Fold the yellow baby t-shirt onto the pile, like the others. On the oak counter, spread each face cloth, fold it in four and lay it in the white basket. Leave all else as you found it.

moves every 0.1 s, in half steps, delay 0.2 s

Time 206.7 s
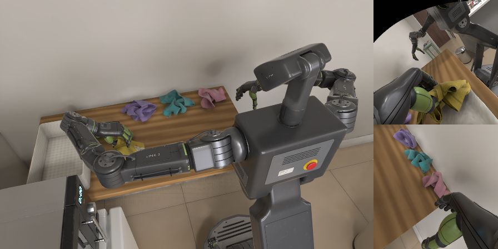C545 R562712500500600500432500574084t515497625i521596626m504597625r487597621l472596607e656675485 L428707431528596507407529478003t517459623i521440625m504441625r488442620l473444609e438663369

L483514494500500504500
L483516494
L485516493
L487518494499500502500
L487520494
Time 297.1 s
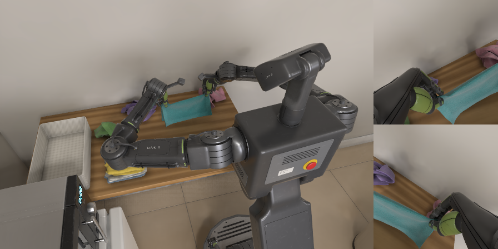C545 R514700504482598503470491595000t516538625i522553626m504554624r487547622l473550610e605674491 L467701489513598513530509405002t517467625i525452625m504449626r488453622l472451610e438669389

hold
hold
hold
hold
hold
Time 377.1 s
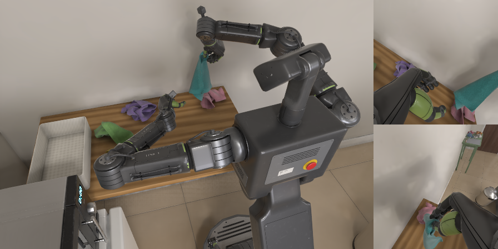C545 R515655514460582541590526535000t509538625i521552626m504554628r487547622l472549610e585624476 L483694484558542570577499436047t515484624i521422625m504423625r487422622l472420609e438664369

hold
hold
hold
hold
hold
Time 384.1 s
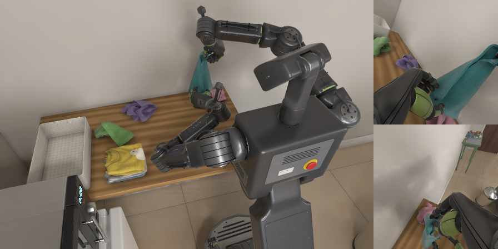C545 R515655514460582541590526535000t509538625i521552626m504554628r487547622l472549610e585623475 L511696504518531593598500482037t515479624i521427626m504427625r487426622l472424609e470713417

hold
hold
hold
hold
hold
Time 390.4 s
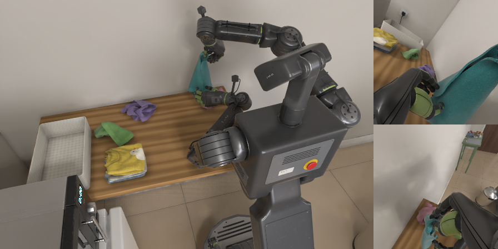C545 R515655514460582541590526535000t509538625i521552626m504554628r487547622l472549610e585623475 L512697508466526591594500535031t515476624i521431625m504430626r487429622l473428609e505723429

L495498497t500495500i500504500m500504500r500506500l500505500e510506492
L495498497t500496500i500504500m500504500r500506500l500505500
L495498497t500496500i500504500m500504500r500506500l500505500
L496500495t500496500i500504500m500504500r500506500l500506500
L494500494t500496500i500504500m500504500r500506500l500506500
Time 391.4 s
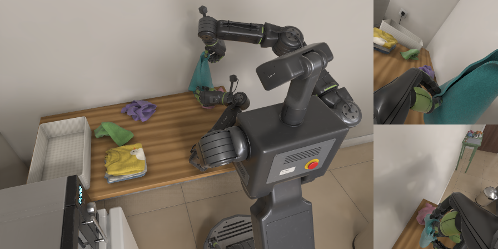C545 R516655514460582541590527535000t509538625i521552626m504554628r487547622l472549610e585623475 L510696508466526591594500535005t515463624i521443625m504444625r487448622l472445610e506725426

Lt500495500i500506500m500505500
Lt500493499i500507499m500505500
Li500507498m500506499
Lt501488496i499507497m500503498
Lt502479493i499511496m500505497
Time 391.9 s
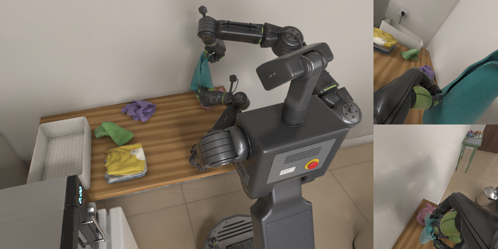C545 R516655514460582541590526535000t509538625i521552626m504554628r487547622l472549610e584623475 L509696508466525591594500535000t515462626i521447626m504449626r487453622l472451610e506725426

Lt503474490i498514495m501507496
hold
hold
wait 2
R496496495502492497500 L490498494500508500500
R496496495504484490500 L486494492500518500500
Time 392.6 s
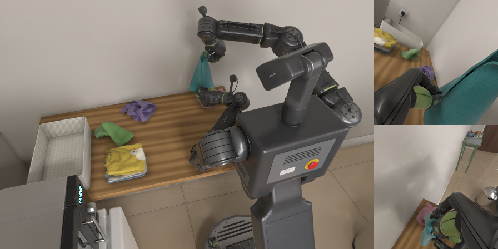C545 R516655514460582541590526535000t509538625i521552626m504554628r487547622l472549610e584623475 L509696508466525591594500535000t514460625i520448626m504450626r487453622l472451610e506725426

R493500496500504500500 L497498498500500500500
hold
hold
L497500498500500500500
L498500499
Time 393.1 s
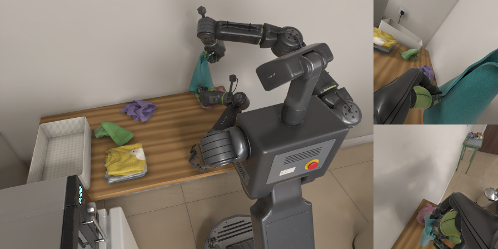C545 R516655513460582541590525537000t509538625i521552626m504554628r487547622l472549610e584623475 L509696508467525591594500534000t514460625i520448626m504450626r487453622l472451610e506725426

hold
hold
hold
hold
hold
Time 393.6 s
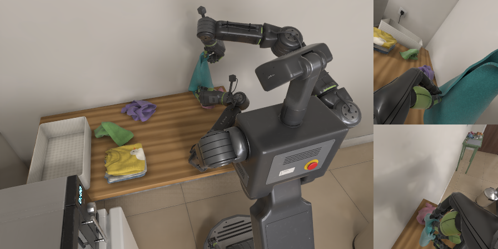C545 R516655513460582541590526536000t509538625i521552626m504554628r487547622l472549610e584623475 L509696508467525591594499534000t514460625i520448626m504450626r487453622l472451610e506725426

hold
hold
hold
R498494499 L499496497
R498486499e502488501 L499488497e500488500
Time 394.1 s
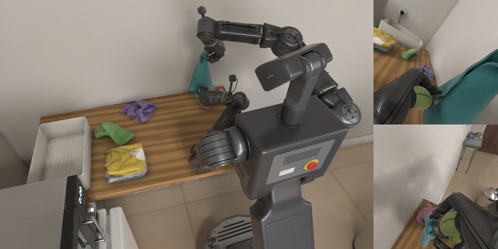C545 R515655513460582541590526536000t509538625i521552626m504554628r487547622l472549610e584623475 L509696508468525591594499534000t514460625i520448626m504450626r487453622l472451610e506725426

R499484497e503482502 L498484499e500482500
L500488500
R504498498
R505496496
hold
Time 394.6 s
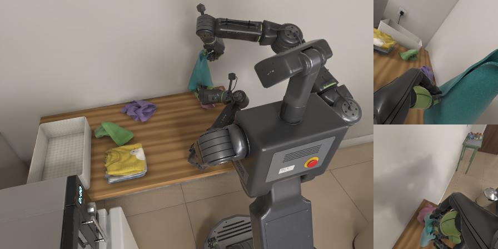C545 R515653514460582541590525536000t509538625i521552626m504554628r487547622l472549610e584620475 L509694509468525591594499534000t514460625i520448626m504450626r487453622l472451610e506723426

hold
hold
hold
hold
hold
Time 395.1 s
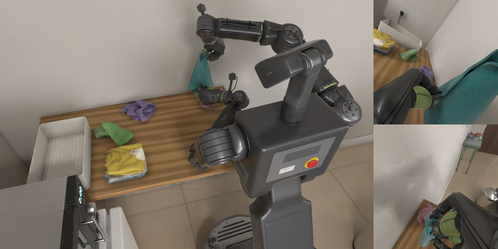C545 R515652513460582541590525536000t509538625i521552626m504554628r487547622l472549610e585620475 L509694508468525591594499534000t514460625i520448626m504450626r487453622l472451610e506723426

Le485492509
Le468482518
Le468480518
hold
hold
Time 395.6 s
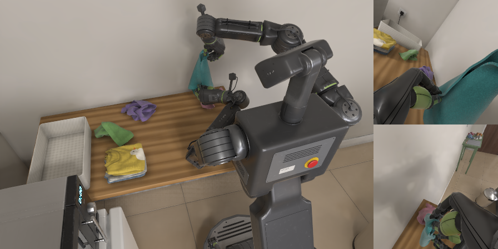C545 R515653513460582541590525536000t509538625i521552626m504554628r487547622l472549610e585620475 L509694508467525591594499534000t514460625i520448626m504450626r487453622l472451610e503721428

hold
hold
hold
hold
hold
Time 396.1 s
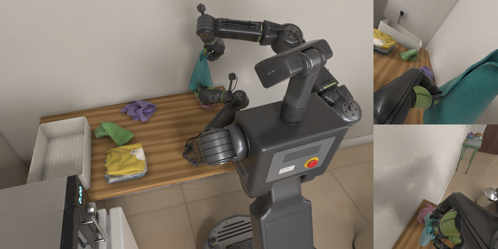C545 R515653513460582541590525536000t509538625i521552626m504554628r487547622l472549610e585620475 L509694508467525591594499534000t514460625i520448626m504450626r487453622l472451610e501720429

R504498498501492498500 L500494496500508500500e498508487
R504498498501486494500 L499492494500518500500e495518474
R507496497501484494500 L496490495500522500500
R505496496501484494500 L493490493500520500500
R505498496502484492500 L493490493500520500500
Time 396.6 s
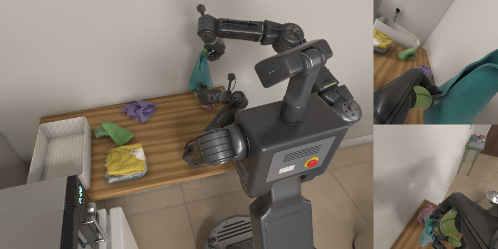C545 R515653513460583539588523541000t509538625i521552626m504554628r487547622l472549610e586620476 L509693508474526593596499527000t514460625i520448626m504450626r487453622l472451610e500722426

R505500496502484492500 L494490494499522502500
R507498497502486492500 L494490494499520502500
R507496497504486493500 L493488493497520501500
R506498494503484495500 L493488493497520501500
R506498494501484494500 L491488492496520502500
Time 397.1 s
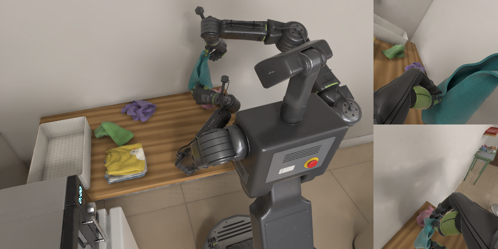C545 R516653513460585535582516554000t510538625i521552626m504554628r487547622l472549610e589619477 L507691507492526596600500508000t514460625i520448626m504450626r487453622l472451610e492723420

R508498495502484492500 L491488492494520501500
R508498495504484493500 L488488493493520500500e457486486
R508498495504486493500 L488488493494520501500e457484483
R506498494504486493500 L487488490494520501500e459484479
R506498494503484495500 L487488487494520501500e459484479
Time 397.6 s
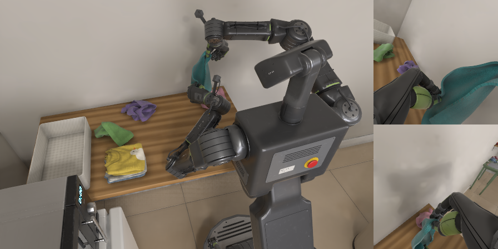C545 R517653512461586532574509567000t510538625i521552626m504554628r487547622l472549610e593618478 L505689505511531594599500489000t514460625i520448626m504449626r487453622l472451610e482721415

R509498494501484494500 L486488489494520501500e457482478
R509498494502484492500 L487486490494520501500e458480477
R509498494504486493500 L488486488494518501500
R507500497502492497500 L494492491497512501500
hold
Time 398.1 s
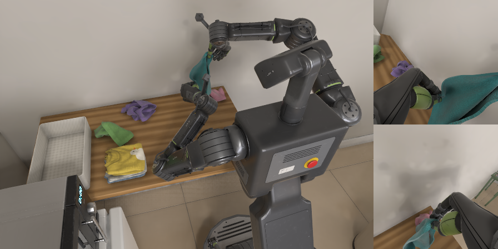C545 R518653510462588529563502577000t510538625i521552626m504554628r487547622l472549610e597617479 L501686503528536589595500470000t514460625i520448626m504449626r487453622l472451610e470716409

L503498499500500500500
hold
hold
hold
hold
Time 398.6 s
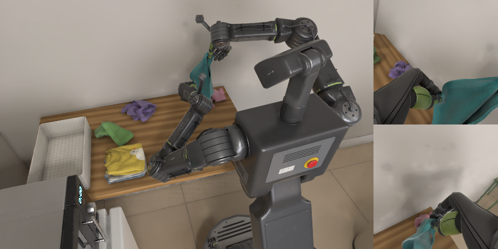C545 R519653510463588528561500580000t510538625i521552626m504554628r487547622l472549610e598617480 L500685502533537587594500465000t514460625i520448626m504449626r487453622l472451610e467715407

hold
hold
hold
hold
hold
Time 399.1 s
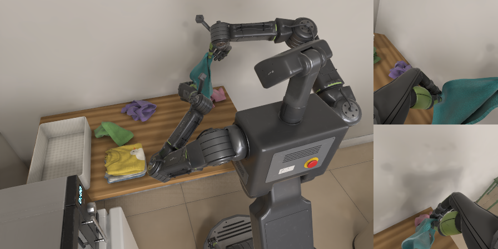C545 R519653510463588528561500580000t510538625i521552626m504554628r487547622l472549610e598617480 L500685502533537587594500465000t514460625i520448626m504449626r487453622l472451610e467715407

hold
hold
hold
hold
hold
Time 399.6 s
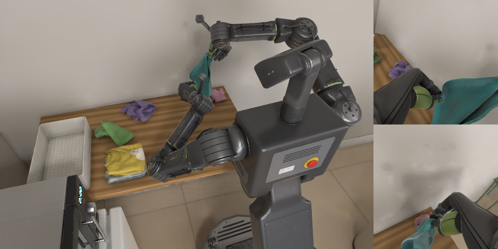C545 R519653510463588528561500580000t510538625i521552626m504554628r487547622l472549610e598617480 L500685502533537587594500465000t514460625i520448626m504449626r487453622l472451610e467715407

hold
hold
hold
hold
hold
